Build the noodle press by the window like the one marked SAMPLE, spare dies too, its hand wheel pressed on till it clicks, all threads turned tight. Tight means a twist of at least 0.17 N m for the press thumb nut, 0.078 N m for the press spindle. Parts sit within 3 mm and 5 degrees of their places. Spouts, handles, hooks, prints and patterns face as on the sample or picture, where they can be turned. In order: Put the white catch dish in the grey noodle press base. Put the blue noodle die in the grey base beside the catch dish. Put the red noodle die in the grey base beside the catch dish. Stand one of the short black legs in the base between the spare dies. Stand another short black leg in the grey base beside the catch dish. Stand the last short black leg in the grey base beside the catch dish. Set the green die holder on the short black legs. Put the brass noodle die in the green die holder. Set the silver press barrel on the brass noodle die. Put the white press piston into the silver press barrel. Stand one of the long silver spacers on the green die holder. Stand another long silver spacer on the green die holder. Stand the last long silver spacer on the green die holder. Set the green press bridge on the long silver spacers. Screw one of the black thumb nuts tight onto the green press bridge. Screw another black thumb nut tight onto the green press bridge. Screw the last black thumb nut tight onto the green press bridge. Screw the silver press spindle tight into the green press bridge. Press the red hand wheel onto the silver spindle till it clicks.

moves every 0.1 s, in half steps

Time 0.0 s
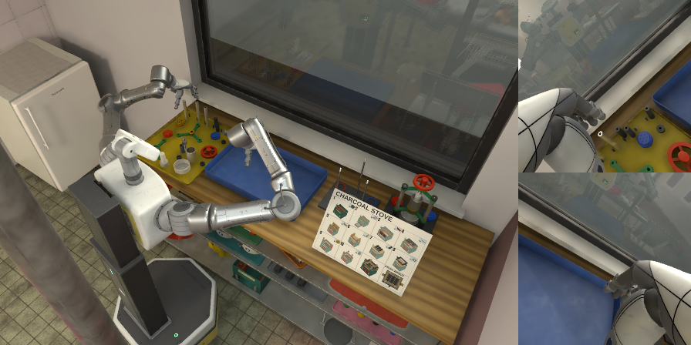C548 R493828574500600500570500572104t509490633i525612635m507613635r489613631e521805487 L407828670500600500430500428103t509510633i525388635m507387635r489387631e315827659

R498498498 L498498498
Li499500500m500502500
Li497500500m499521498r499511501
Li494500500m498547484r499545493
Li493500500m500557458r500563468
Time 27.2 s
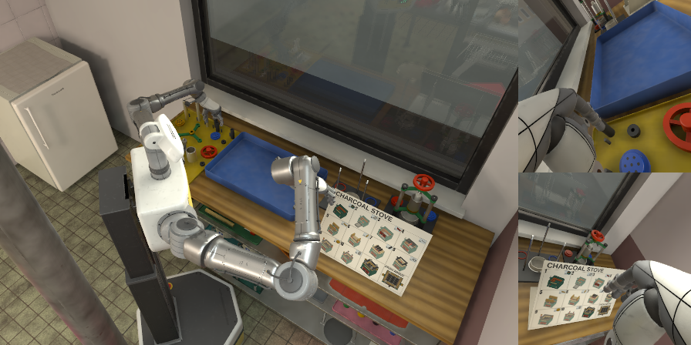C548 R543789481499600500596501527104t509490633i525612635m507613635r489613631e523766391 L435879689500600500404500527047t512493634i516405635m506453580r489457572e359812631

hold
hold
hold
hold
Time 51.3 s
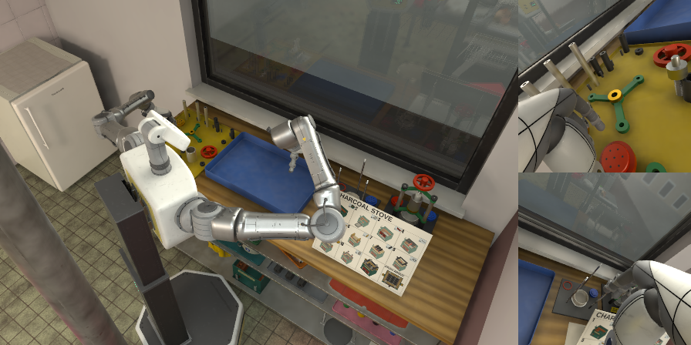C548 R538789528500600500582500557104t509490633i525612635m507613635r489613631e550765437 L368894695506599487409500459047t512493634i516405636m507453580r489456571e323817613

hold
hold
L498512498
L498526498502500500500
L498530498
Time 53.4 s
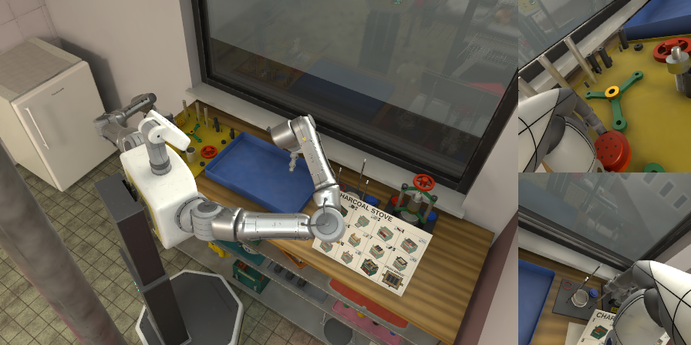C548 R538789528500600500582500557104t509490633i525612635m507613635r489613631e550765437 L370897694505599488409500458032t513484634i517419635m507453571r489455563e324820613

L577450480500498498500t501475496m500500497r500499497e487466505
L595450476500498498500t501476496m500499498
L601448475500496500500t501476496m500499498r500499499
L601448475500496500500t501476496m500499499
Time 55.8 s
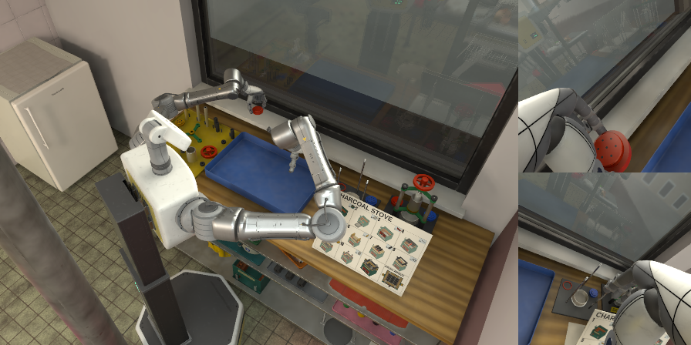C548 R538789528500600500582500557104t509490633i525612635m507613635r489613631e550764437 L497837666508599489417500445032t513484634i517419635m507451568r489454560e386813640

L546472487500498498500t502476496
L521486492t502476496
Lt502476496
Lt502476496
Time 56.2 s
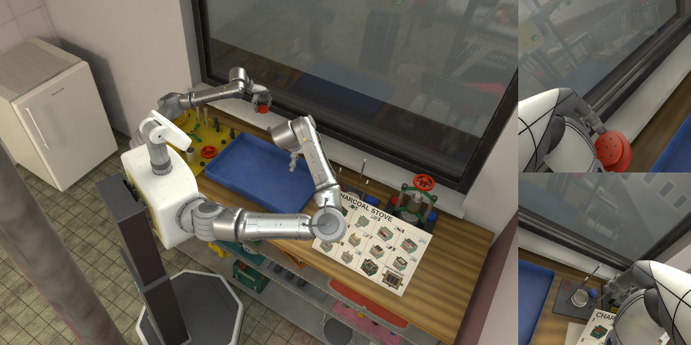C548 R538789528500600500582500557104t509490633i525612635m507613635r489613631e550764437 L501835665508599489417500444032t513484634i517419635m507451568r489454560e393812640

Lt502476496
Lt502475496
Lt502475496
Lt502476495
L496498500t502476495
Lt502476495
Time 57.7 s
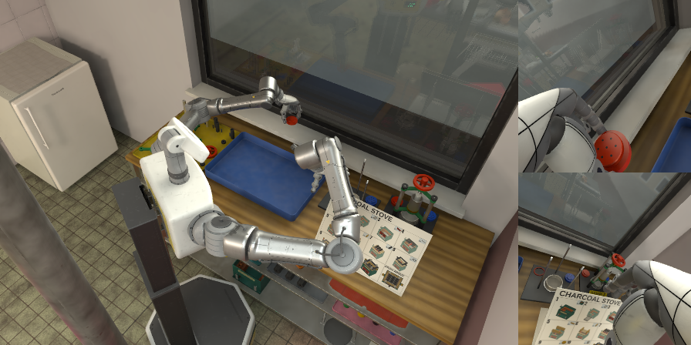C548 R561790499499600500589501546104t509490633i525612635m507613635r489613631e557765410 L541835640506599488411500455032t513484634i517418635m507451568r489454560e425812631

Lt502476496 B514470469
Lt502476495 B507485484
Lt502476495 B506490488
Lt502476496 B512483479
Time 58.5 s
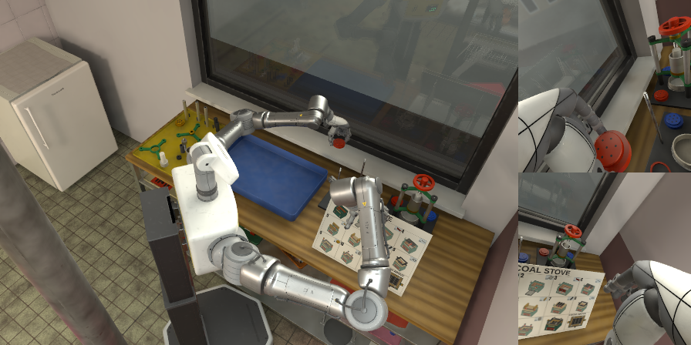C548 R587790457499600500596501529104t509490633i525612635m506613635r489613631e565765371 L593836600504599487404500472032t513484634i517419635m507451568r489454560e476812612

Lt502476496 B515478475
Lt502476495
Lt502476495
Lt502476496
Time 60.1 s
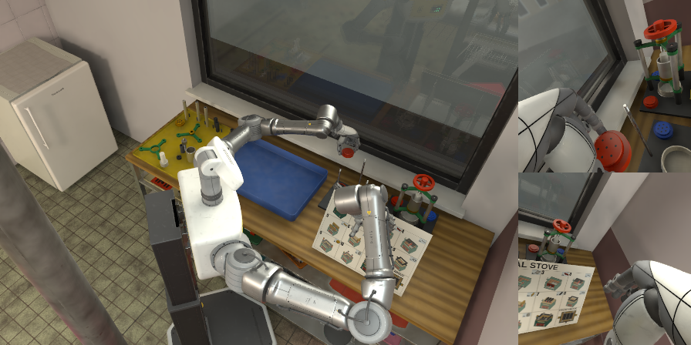C548 R587789452500600500596500527104t509490633i525612635m506613635r489613631e567764363 L598844594504599487403500475032t513484634i517419635m507451568r489454560e486816606

L498592500t502475495
L498596498t502475495
L498600496t502476496
L496600498t502476496
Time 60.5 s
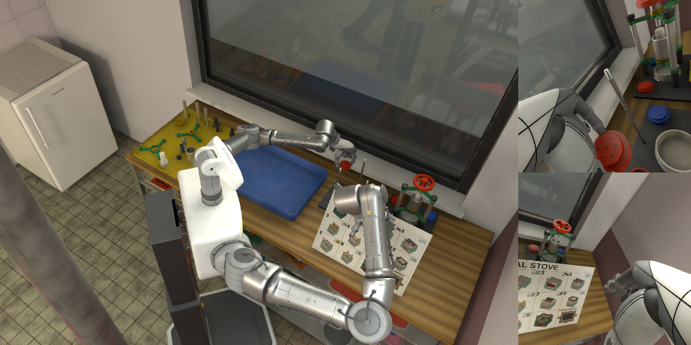C548 R587789452500600500596500527104t509490633i525612635m506613635r489613631e567764363 L598865594504599487403500475032t513484634i517419635m507451568r489454560e483826603

L498600498t502476496
L498600498500498500500t502476496
L498594498t502476495
L498586498t502475495
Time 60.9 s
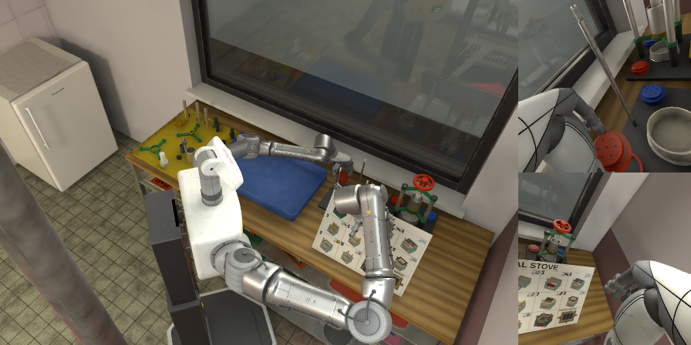C548 R587789452500600500596500527104t509490633i525612635m506613635r489613631e567764363 L598883594503599486403500474032t513484634i517419635m507451568r489454560e482835597

L496568498t502476496
L496546500t502476496
L498522500t502476496
L498506498t502476496
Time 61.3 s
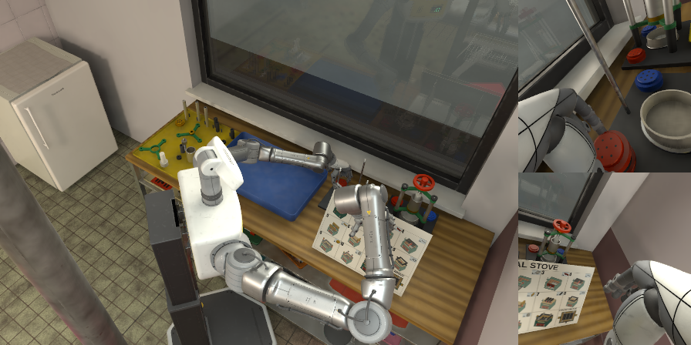C548 R587789452500600500596500527104t509490633i525612635m506613635r489613631e567764363 L598895594504599486403500474032t513484634i517419635m507451568r489454560e482840594

Lt502476495
Lt502476495
Lt502476496
Lt502476496
Lt502476496
L500494498t502476496
Lt503476496
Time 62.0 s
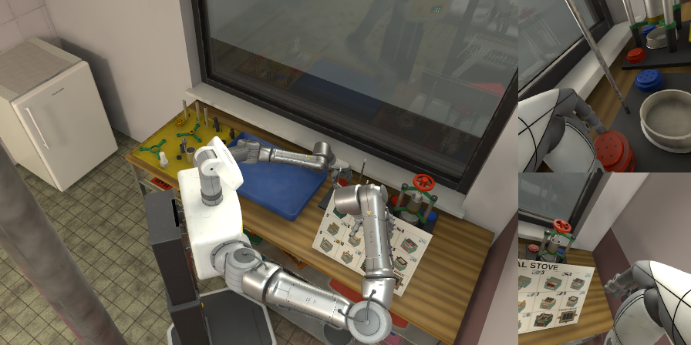C548 R587789452500600500596500527104t509490633i525612635m506613635r489613631e567764363 L598895594504599487403500474032t513484634i517419635m507451568r489454560e482840594

Lt503475495
Lt503475495
Lt503476496
L496500500t503476496
L496504500496500500500t503476496
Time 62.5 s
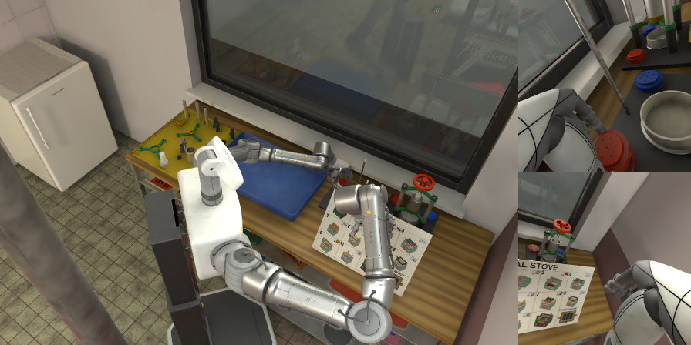C548 R587789452500600500596500527104t509490633i525612635m506613635r489613631e567764363 L598895594504599487403500474032t513484634i517419635m507451568r489454560e482840594

L496510502494500499500t503476496
L496512500t503476496
L496514500t503476496
L498514498t503476495
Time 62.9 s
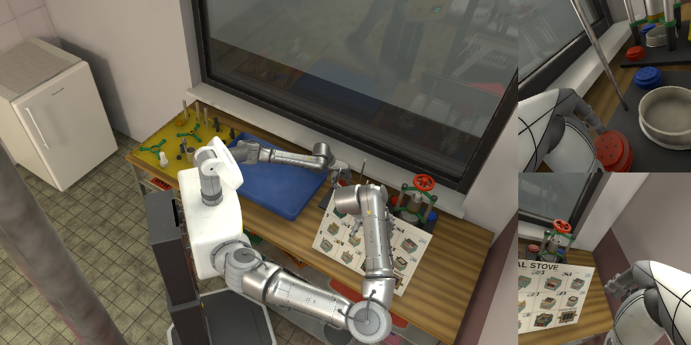C548 R587789452500600500596500527104t509490633i525612635m506613635r489613631e567764363 L597898594504599484403500474032t513484634i517419635m507451568r489454560e482841593

L498510498t503476495
Lt503476496
L498498500t503476496
Lt503476496
Lt503476496
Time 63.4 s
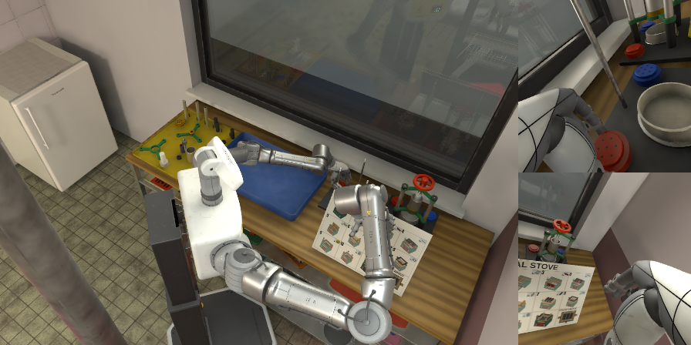C548 R587789452500600500596500527104t509490633i525612635m506613635r489613631e567764363 L597900594504599484403500474033t513484634i517418635m507451568r489454560e482842592

Lt502485498i501514498
Lt500497500i500502500
Lt500501500i500499500
hold
L498500500t500501500
Li500499500
Lt499504500i500496500
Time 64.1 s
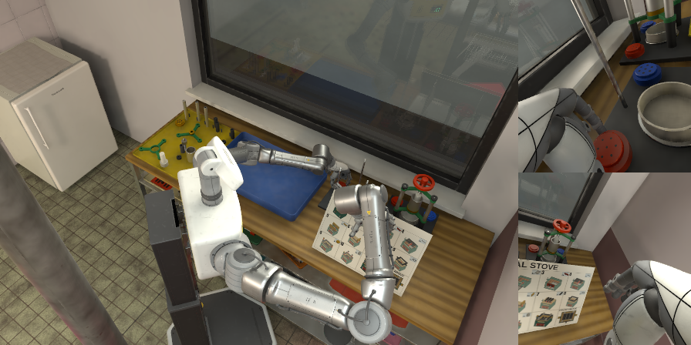C548 R587789452500600500596500527104t509490633i525612635m506613635r489613631e567764363 L597900594504599484403500474037t512487634i517416636m507451568r489454560e482842592

Lt499505500i500492500m500501505r500502504
Lt500503500i500494500m500502508r500503507
Lt500500499m500502508r500502507
L498490498t500499500m500500506r500500506
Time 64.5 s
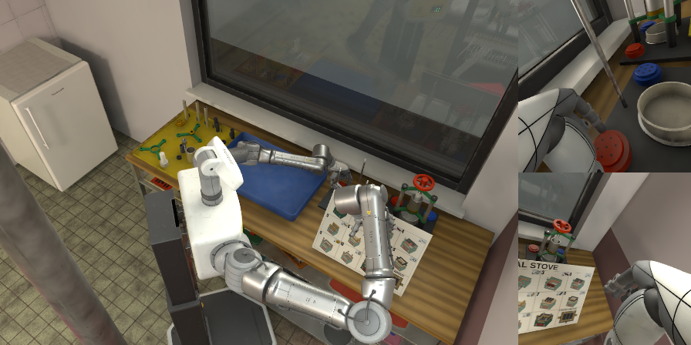C548 R587789452500600500596500527104t509490633i525612635m506613635r489613631e567764363 L597900594504599484403500474042t512490634i517409636m507454575r489457567e482842592

L498472500498502500500t500499500m500499504r500500504
L491450505496504500500m500499503e497472524
L478430516494504499500e484458536
L459426528492506499500t500499500i499502500r500500501
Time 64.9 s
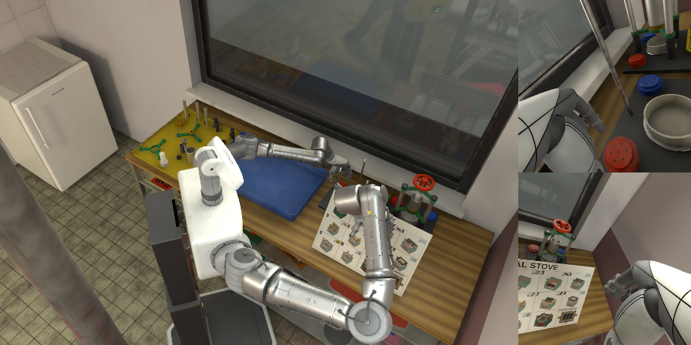C548 R587789452500600500596500527104t509490633i525612635m506613635r489613631e567764363 L595889597504598481403500477042t512489634i517409636m507453580r489457571e480837597

L437438543492508499500t501496500i500506500
L421454556490510499500t501492500i500509500
L415464561488512501500t501490500i500511500
L413468563488512501500t501492500i500505500
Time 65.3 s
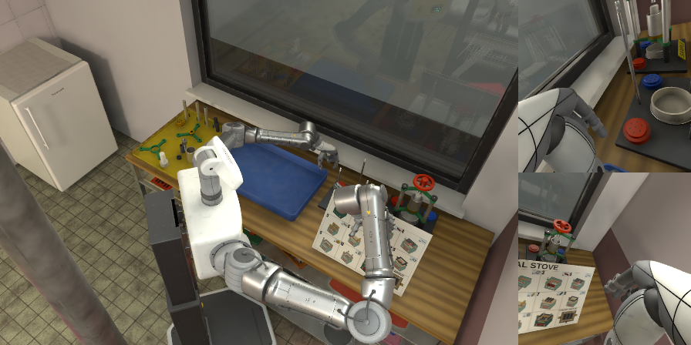C548 R587789453500600500596500527104t509490633i525612635m506613635r489613631e567764362 L579879608503597474401499484028t514480634i516420636m507453580r489457572e466827607

L413470563488512499500t499502500
L413470563488512499500t500497500i501508499m500500499r500500499
L413470563488512501500t500501500i500502500m500500501r500500499
L413468563488512501500t501496500r500499500
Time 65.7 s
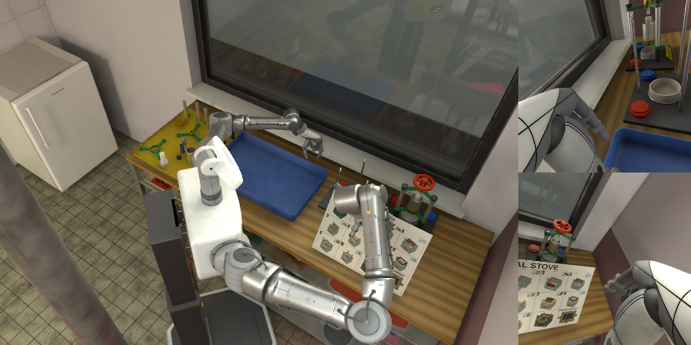C548 R587789453500600500596500527104t509490633i525612635m506613635r489613631e567764363 L561874621501594467400499493024t514479634i517424635m507453580r489457571e452817612

L413468563486512498500t500496500i500502500m499500500r500500501
L413470561486512498500t501488498i501511497m500500497r500500498
L413470563488512501500t500499500i499499500m499500500r500501500
L413470561490510501500i499495501m500500501
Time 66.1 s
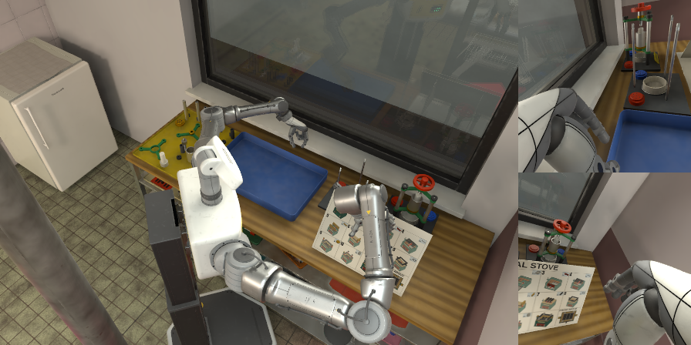C548 R587789453500600500596500527104t509490633i525612635m506613635r489613631e567764363 L543867634499591459400499501017t515473633i517427635m506453579r489457570e444811614

L413470561490510501500r500500501
L415472559490510501500
L417472557492510501500
L426474550494508499500
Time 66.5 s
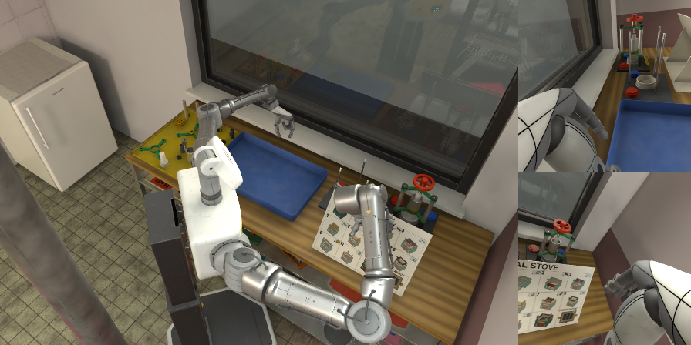C548 R587789453500600500596500527104t509490633i525612635m506613635r489613631e567765362 L526861647497588453400500507022t514476634i516423636m507453580r489457571e441807615

L446480536494504499500
L466488520496502502500
L483494508
hold
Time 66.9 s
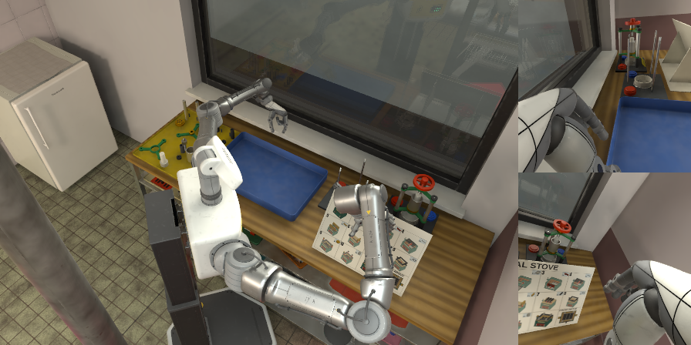C548 R587789453500600500596500527104t509490633i525612635m506613635r489613631e567765362 L520859651496587451400500509022t514476634i516423636m507453580r489457571e441806615

hold
hold
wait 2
L496498496
hold
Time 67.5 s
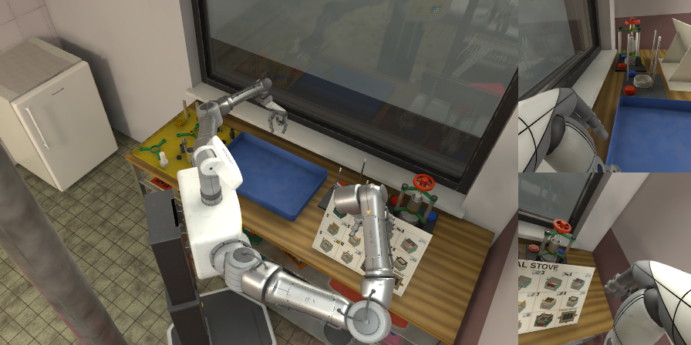C548 R587789453500600500596500527104t509490633i525612635m506613635r489613631e567764362 L520860651496587451400500509022t514476634i516423636m507453580r489457571e441806615

hold
hold
B499501499
B494505498
B487513495
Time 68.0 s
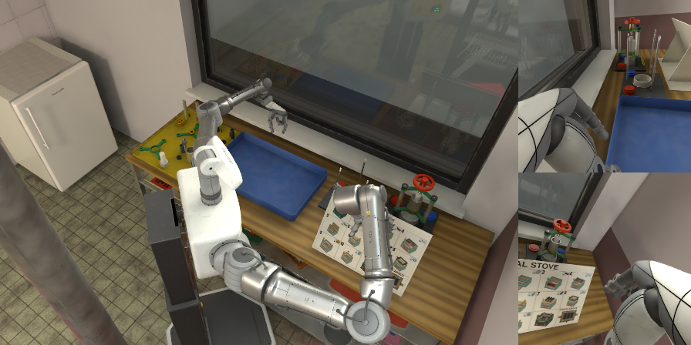C548 R586789453499600500596501526104t509490633i525612635m506613635r489613631e566764363 L520860651495587451400500509022t514476634i516423636m507453580r489457571e440806616

B479521492
B471528489
B464534487
B459540485
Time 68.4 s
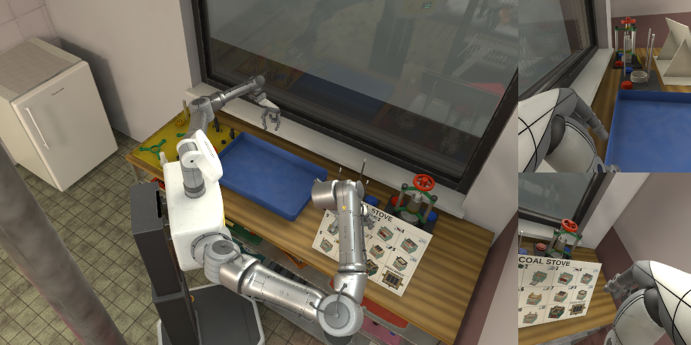C548 R569789457500600500597500523104t509490633i525612635m506613635r489613631e549764367 L510860658494587452401500513022t514476634i516423636m507453580r489457571e431805624

B456544483
B453546482
B452548482
B451548482
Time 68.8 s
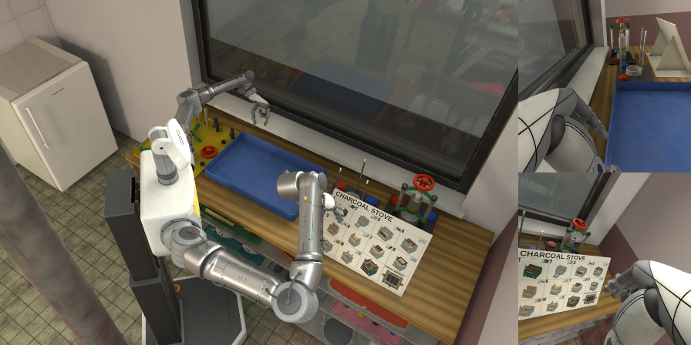C548 R545789465500600500598500518104t509490633i525612635m506613635r489613631e520764375 L496860668491587452402500518022t514476634i516423636m507453580r489457571e416806638

B452547482
B455545483
B459541484
B464536486
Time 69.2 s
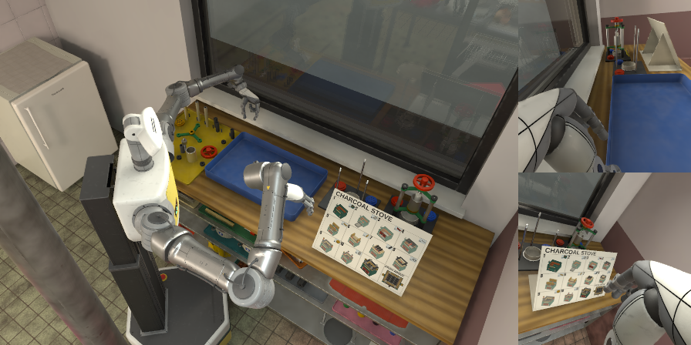C548 R521789473500600500599500513104t509490633i525612635m506613635r489613631e492765385 L483860679489587452403500523022t514476634i516423636m507453580r489457571e401806653

B469530488
B476523491
B484515494
B492507497
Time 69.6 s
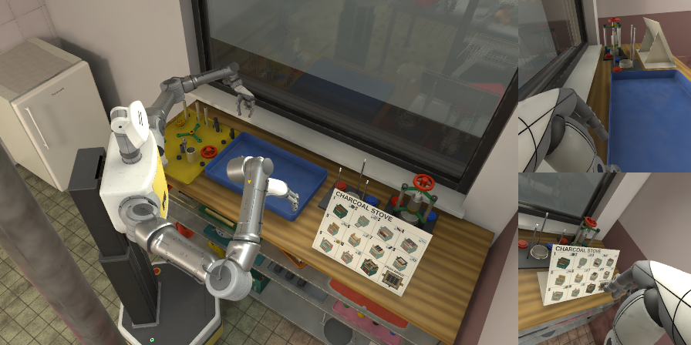C548 R511789477500600500599500511104t509490633i525612635m506613635r489613631e477765391 L477860684488587453403500525022t514476634i516423636m507453580r489457571e394806661

B495504498
B491507497
B482513494
B472519491
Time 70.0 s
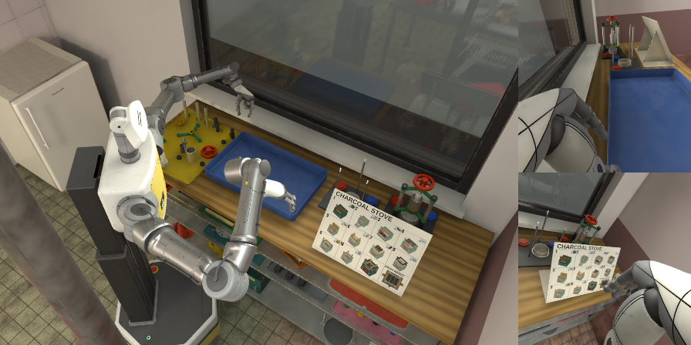C548 R507790478499600500600501509104t509490633i525612635m506613635r489613631e471764393 L476860685487587453404499526022t514476634i516423636m507453580r489457571e391806664

B463525488
B456530485
B451534483
B447537482
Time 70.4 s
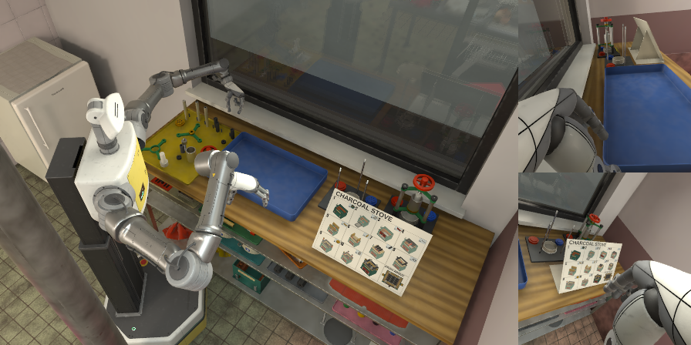C548 R486789483500600500600500506104t509490633i525612635m506613635r489613631e448764399 L463860691485587453405500530022t514476634i516423636m507453580r489457571e378805673

B445539481
B444540481
B444539481
B446538482
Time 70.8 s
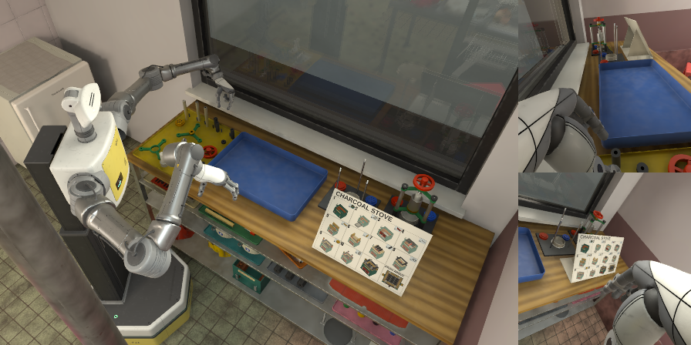C548 R457789492500600500600500499104t509490633i525612635m506613635r489613631e417764409 L447860701483587454407500536022t514476634i516423636m507453580r489457571e363806687

B450535483
B455531485
B461527487
B469522489
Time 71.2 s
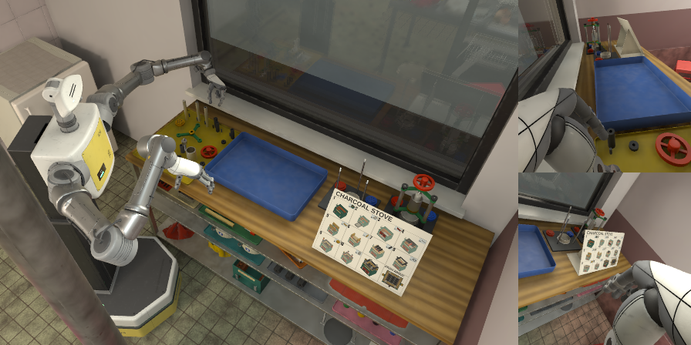C548 R437789500500600500600500495104t509490633i525612635m506613635r489613631e392765419 L436860709481587455408500540022t514476634i516423636m507453580r489457571e351806699

B477516492
B486509496
hold
hold
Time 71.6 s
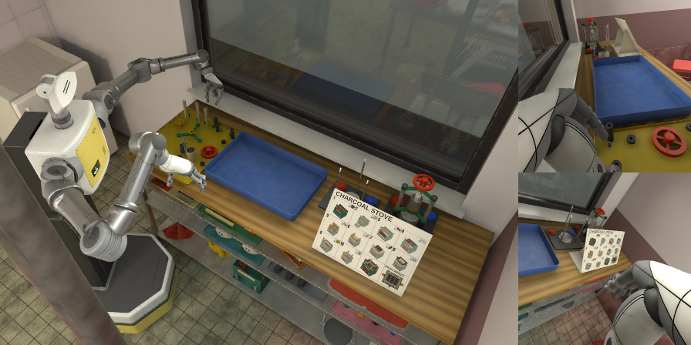C548 R431789502500600500600500494104t509490633i525612635m506613635r489613631e383765423 L433860711480587455409500541022t514476634i516423636m507453580r489457571e346806703

hold
hold
hold
hold
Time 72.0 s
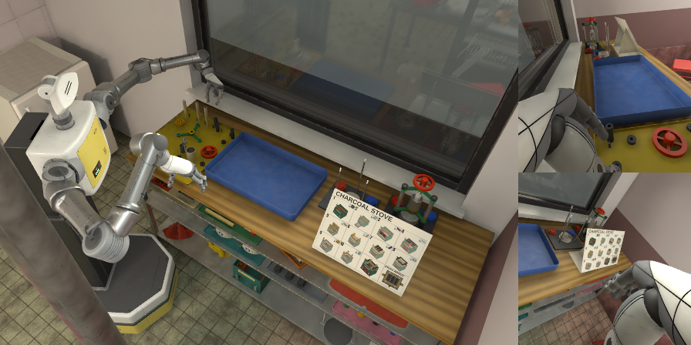C548 R432789502500600500600500494104t509490633i525612635m506613635r489613631e383764423 L433860711480587455409500541022t514476634i516423636m507453580r489457571e346806703

hold
hold
hold
hold
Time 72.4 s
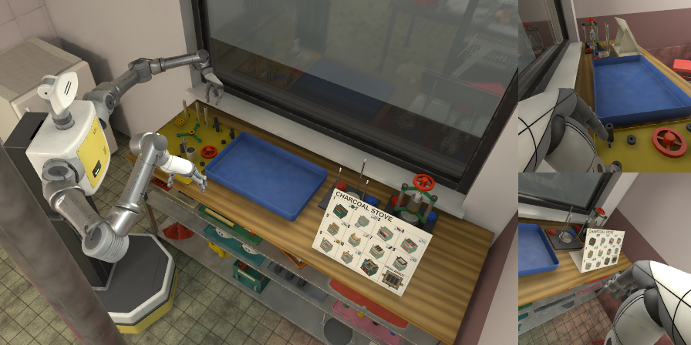C548 R432789501500600500600500494104t509490633i525612635m506613635r489613631e383765423 L433860711480587455409500541022t514476634i516423636m507453580r489457571e346806703

L502510502
L507528509
L511554509
L510570505
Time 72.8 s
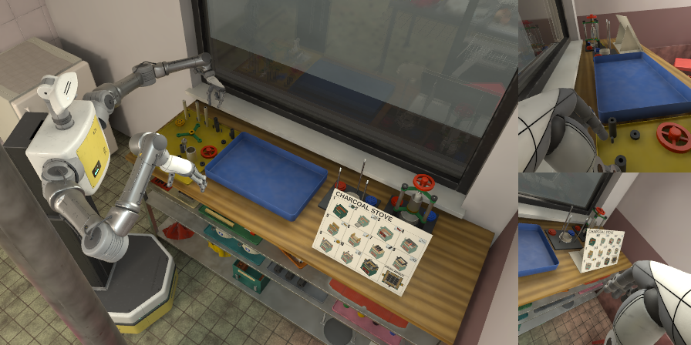C548 R432789502500600500600500494104t509490633i525612635m506613635r489613631e383764423 L435868713480587455409500541022t514476634i516423636m507453580r489457571e351809701

L504578500502502500500
L498574498
L496558498
L496538498
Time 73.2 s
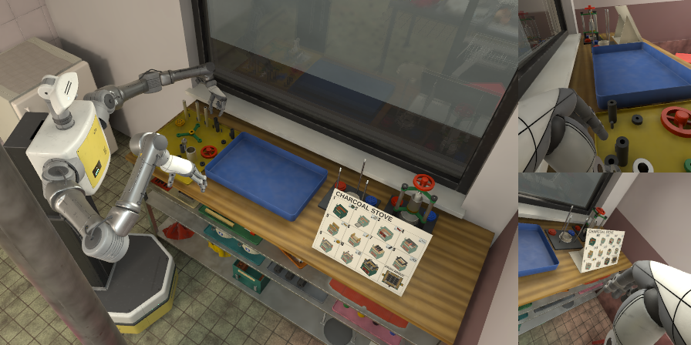C548 R432789502500600500600500494104t509490633i525612635m506613635r489613631e383764423 L435882713480587455409500542022t514476634i516423636m507453580r489457571e358817696

L498516498
hold
hold
hold
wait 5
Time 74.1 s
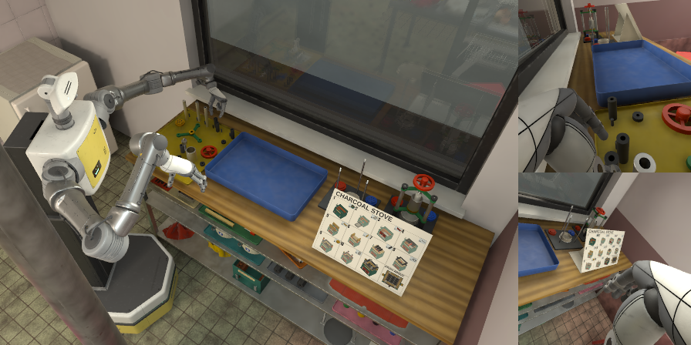C548 R432789501500600500600500494104t509490633i525612635m506613635r489613631e383764423 L435884713480587456409500542022t514476634i516423636m507453580r489457571e360818695

L496512496500502498500
L497528494
L499536494
L498532496t500498500i500503500
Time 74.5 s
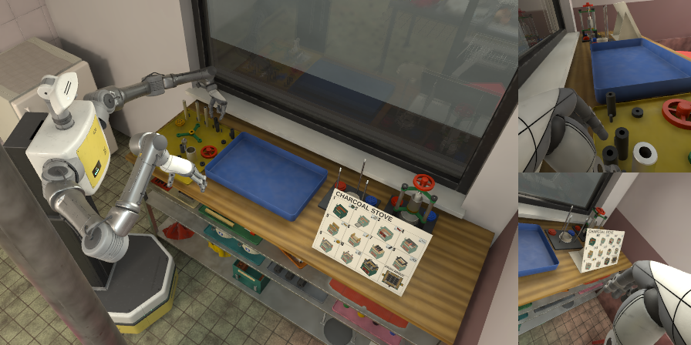C548 R432789501500600500600500494104t509490633i525612635m506613635r489613631e383764423 L435889712480587456409501542022t514476634i516423636m507453580r489457571e363820692

L498522496t501495500i500506500
L496512498i500506500
L496502498t501496500i500506500
Lt500496500i500506499
